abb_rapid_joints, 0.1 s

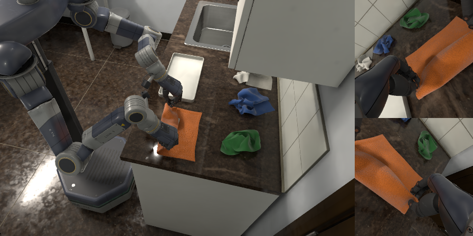R joints 32 43 -45 99 31 -97 10, 523 -172 965, -12 -3 -99, 96 26 -12, 1, tips 16 42 122, 23 58 125, 6 58 124, -10 43 56, -22 41 51. L joints 19 61 -72 99 32 -97 64, 497 28 969, -8 -1 -100, -100 -1 8, 0, tips 15 -43 124, 21 -53 126, 4 -51 125, -13 -50 122, -28 -53 109. Torso joints 604. Base. Camera 658 -655 1761, -11 61 -79, 97 23 3
T_ROB_R: MoveAbsJ [32.3,43.3,-44.8,98.5,30.5,-96.6,9.7], vmax, fine, tool0;
T_ROB_R: g_MoveTo 1.2;
T_ROB_R: Set_thumb [16.2,41.8,122.1];
T_ROB_R: Set_index [23.1,58.4,124.9];
T_ROB_R: Set_middle [6.1,57.7,124.1];
T_ROB_R: Set_ring [-10.4,42.8,55.9];
T_ROB_R: Set_little [-21.8,41.4,51.0];
T_ROB_L: MoveAbsJ [19.1,61.4,-72.4,99.1,31.8,-96.6,64.2], vmax, fine, tool0;
T_ROB_L: g_MoveTo 0.0;
T_ROB_L: Set_thumb [14.7,-42.9,123.9];
T_ROB_L: Set_index [21.5,-52.6,126.0];
T_ROB_L: Set_middle [4.1,-51.1,124.9];
T_ROB_L: Set_ring [-13.0,-50.5,122.0];
T_ROB_L: Set_little [-27.6,-52.6,109.4];
Set_torso [604.1];
Set_base [0.0,0.0,0.0];

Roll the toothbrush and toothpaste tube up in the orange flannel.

T_ROB_R: MoveAbsJ [32.3,43.4,-44.6,99.6,30.7,-97.6,10.1], vmax, fine, tool0;
T_ROB_R: g_MoveTo 0.0;
T_ROB_R: Set_thumb [16.3,52.0,118.0];
T_ROB_R: Set_index [21.9,50.8,122.0];
T_ROB_R: Set_middle [5.7,53.5,121.7];
T_ROB_R: Set_ring [-10.5,42.5,55.9];
T_ROB_R: Set_little [-21.1,40.6,51.7];
T_ROB_L: MoveAbsJ [19.4,61.4,-72.4,99.1,31.8,-95.9,63.5], vmax, fine, tool0;
T_ROB_L: Set_thumb [15.2,-41.9,123.4];
T_ROB_L: Set_index [21.0,-53.1,125.0];
T_ROB_L: Set_middle [4.1,-54.1,124.9];
T_ROB_L: Set_ring [-13.0,-54.5,122.0];
T_ROB_L: Set_little [-27.6,-56.1,109.4];
Set_base [-0.1,0.0,0.0];
